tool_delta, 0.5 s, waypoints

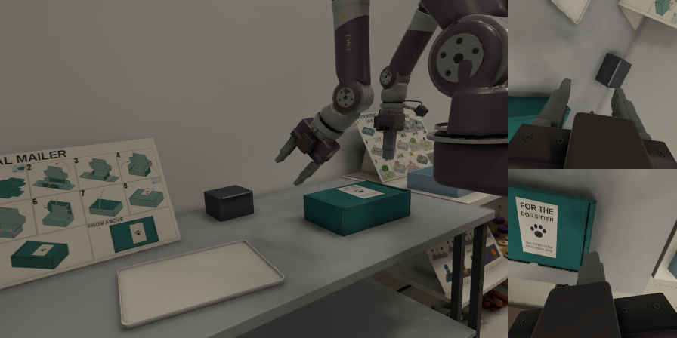R 388 190 1013, -8 100 -3, 66 7 75, 0. L 76 167 799, -54 71 45, -55 -71 45, 60. Base. Camera 1153, -1 20 98, 100 7 0

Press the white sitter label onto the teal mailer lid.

R431575470491496500500 L500500499 B500500500
